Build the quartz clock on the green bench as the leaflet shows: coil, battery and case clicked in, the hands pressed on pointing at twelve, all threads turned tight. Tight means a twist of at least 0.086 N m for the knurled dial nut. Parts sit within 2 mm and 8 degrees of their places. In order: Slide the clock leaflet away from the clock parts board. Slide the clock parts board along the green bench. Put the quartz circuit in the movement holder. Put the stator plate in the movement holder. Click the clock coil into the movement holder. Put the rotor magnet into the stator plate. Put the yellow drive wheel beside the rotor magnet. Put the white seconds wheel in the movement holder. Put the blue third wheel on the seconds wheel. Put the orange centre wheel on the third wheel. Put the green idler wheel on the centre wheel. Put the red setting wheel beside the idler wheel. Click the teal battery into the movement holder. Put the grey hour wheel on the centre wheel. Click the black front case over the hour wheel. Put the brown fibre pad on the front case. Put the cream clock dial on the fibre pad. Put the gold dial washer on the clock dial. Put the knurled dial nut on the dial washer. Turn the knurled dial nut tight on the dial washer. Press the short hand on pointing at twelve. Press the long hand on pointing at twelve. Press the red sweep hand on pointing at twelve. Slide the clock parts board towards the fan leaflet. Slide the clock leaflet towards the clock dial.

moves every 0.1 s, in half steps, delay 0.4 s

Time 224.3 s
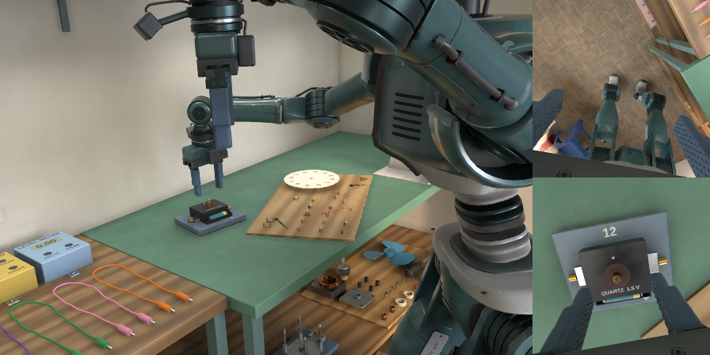C518 R457619586499600506573496568063e532569579 L485544423500600501497499600110e522500358

R609496556542470490500
R609496556542470487500
R607494555542472484500
R607492555543474482500e527396495
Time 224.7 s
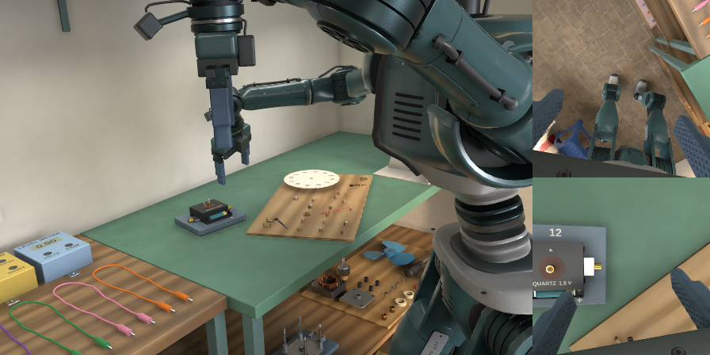C518 R473613595497595531558476578095e549558590 L485544423500600501497499600110e522500358

R609494553542474481500
R607492555541478478500
R604496552543480477500
R588512543539484478500
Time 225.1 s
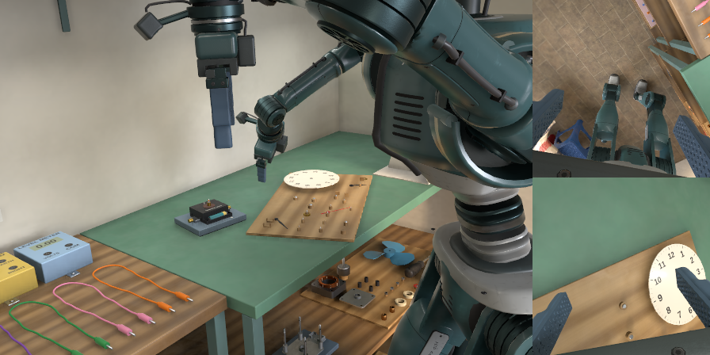C518 R500612609494578563534443575105e563531595 L485544423500600501497499600110e522500358

R569532534534486480500
R544546523529490483500
R520548510523494486500
R507540504514496491500
